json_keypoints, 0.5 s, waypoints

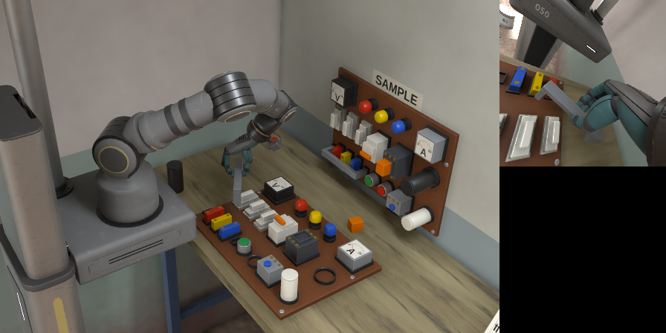R 380 56 118, 0 0 -100, -82 57 0, 15, tips 13 25 104, 18 52 105, 4 52 105. Base. Camera -361 -1138 1081, 45 70 -56, 84 -54 0
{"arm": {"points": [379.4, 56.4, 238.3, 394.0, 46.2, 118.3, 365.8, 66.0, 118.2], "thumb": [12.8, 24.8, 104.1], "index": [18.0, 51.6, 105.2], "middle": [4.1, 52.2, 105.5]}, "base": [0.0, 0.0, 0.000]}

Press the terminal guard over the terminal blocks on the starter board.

{"arm": {"points": [321.6, 15.7, 230.1, 331.4, 13.2, 110.1, 311.4, 17.4, 110.1], "thumb": [13.7, 39.9, 99.4], "index": [17.3, 41.7, 101.9], "middle": [3.3, 46.2, 102.7]}, "base": [-0.2, 0.1, 0.000]}
